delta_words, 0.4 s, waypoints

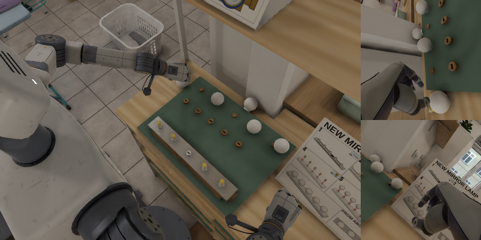R 205 887 231, 28 88 38, 51 -47 72, 13, tips 15 27 124, 15 67 126, 6 44 74, -10 40 66, -21 39 59. L -98 929 769, 14 86 50, -97 0 26, 13, tips 15 -27 124, 16 -67 125, 6 -43 74, -10 -41 66, -21 -39 60. Base. Camera 1022, -10 85 52, 99 12 0

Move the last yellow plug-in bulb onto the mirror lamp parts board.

R right 0 open 1t500500500i500500500m500500500r500500500l499500500 L right 11 down 28 away 87 tipnear 9 cw 4 tipleft 3 close 1t501500500i500501500m500500500r500500500l500500500 B500500500
